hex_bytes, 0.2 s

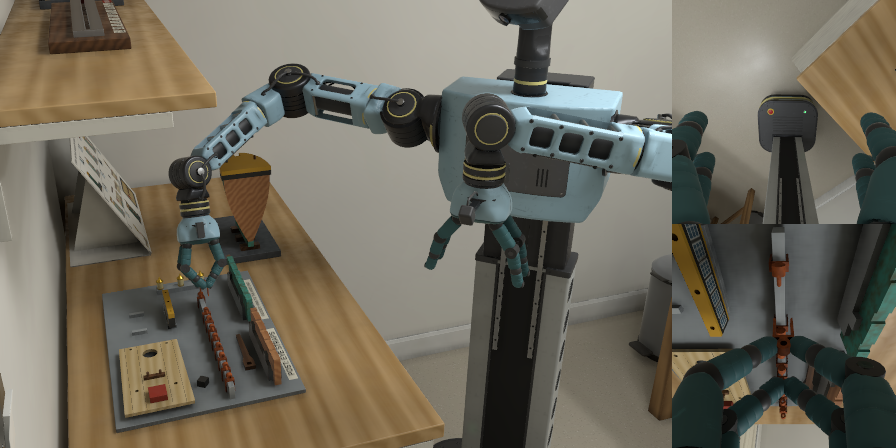R -271 719 1311, 11 93 -34, 95 0 32, 7, tips 19 -11 130, 19 11 131, -19 6 130, -19 -6 130. L 207 511 978, 0 100 0, -90 0 44, 112, tips 19 66 131, 19 -66 131, -19 -66 131, -19 66 131. Base. Camera 822, 0 41 91, 100 1 0

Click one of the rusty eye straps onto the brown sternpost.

67D91D81A800800800FFF8008207E88007E37E68007E47F080081C7F1800800800800800800000800800800800800800800800800800800800800800800
